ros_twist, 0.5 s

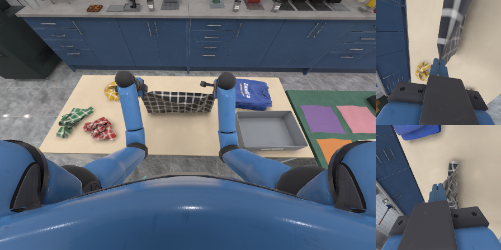R 612 -161 278, 50 -1 -87, -87 2 -50, 2. L 621 262 279, 50 -1 -87, -87 1 -50, 3. Base. Head 0 62. Camera 94 0 850, 47 0 -88, 0 -100 0

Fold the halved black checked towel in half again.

right_twist: {linear: {x: -0.104, y: 0.002, z: -0.087}, angular: {x: 0.00, y: 0.21, z: 0.00}}
right_gripper: {position: 0.004}
left_twist: {linear: {x: -0.104, y: 0.002, z: -0.087}, angular: {x: 0.01, y: 0.20, z: 0.00}}
left_gripper: {position: 0.004}
cmd_vel: {linear: {x: 0.000, y: 0.000}, angular: {z: 0.000}}
head: {pan: 0.00, tilt: 0.00}
